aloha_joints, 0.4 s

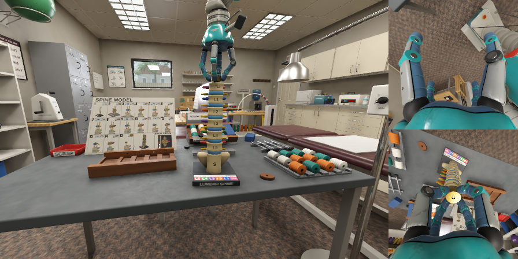R joints 127 62 -114 77 -53 87 166, 527 -297 314, 0 0 -100, 71 70 0, 22, tips 0 -18 123, 19 0 123, 0 18 123, -17 0 122. L joints 97 77 -57 119 -62 104 -20, 361 259 307, 0 0 -100, 0 -100 0, 126, tips 0 73 123, 73 0 123, 0 -73 123, -73 0 123. Torso joints 342. Base. Head -27 11. Camera 162 -41 247, 88 -44 -19, -45 -89 0
[1.701, 1.337, -0.998, 2.078, -1.082, 1.813, -0.355, 1.00, 0.000, 0.073, 0.123, 0.073, 0.000, 0.123, 0.000, -0.073, 0.123, -0.073, 0.000, 0.123, 2.223, 1.078, -1.985, 1.347, -0.923, 1.520, 2.893, 0.18, 0.000, -0.018, 0.123, 0.019, 0.000, 0.123, 0.000, 0.018, 0.123, -0.017, 0.000, 0.122, 0.342, 0.000, 0.000, 0.000, -0.466, 0.193]

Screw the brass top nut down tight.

[1.702, 1.337, -0.998, 2.078, -1.082, 1.813, -0.355, 1.00, 0.000, 0.073, 0.123, 0.073, 0.000, 0.123, 0.000, -0.073, 0.123, -0.073, 0.000, 0.123, 2.175, 1.093, -1.896, 1.349, -0.976, 1.562, 2.229, 0.25, 0.000, -0.023, 0.123, 0.023, 0.000, 0.123, 0.000, 0.023, 0.123, -0.021, 0.000, 0.123, 0.342, 0.000, 0.000, 0.000, -0.466, 0.195]
